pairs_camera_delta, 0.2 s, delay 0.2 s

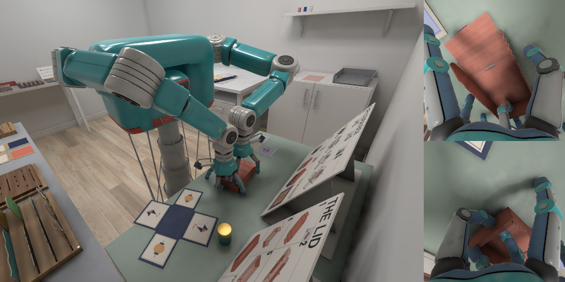R 46 160 699, 5 85 52, 57 -45 68, 2, tips 0 -7 110, 78 0 121, 0 8 110, -79 0 120. L 112 104 747, 6 84 53, 93 14 -34, 112, tips 0 63 123, 96 0 109, 0 -62 123, -100 0 104. Base. Camera 508, -5 -85 -52

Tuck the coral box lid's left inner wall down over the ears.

R: position x=+0 y=+2 z=+1 rotation rx=+0.0 ry=-0.2 rz=+0.3 grip=-2 thumb thumb_x=+0 thumb_y=+4 thumb_z=-3 index index_x=-3 index_y=+0 index_z=+1 middle middle_x=+0 middle_y=-7 middle_z=-5 ring ring_x=+3 ring_y=+0 ring_z=+2 | L: position x=+3 y=+3 z=+5 rotation rx=+0.9 ry=-0.2 rz=-0.6 grip=+1 thumb thumb_x=+0 thumb_y=-1 thumb_z=+0 index index_x=+1 index_y=+0 index_z=+0 middle middle_x=+0 middle_y=+0 middle_z=+0 ring ring_x=+3 ring_y=+0 ring_z=+2 | base forward=+0 left=+0 turn_left=+0.0
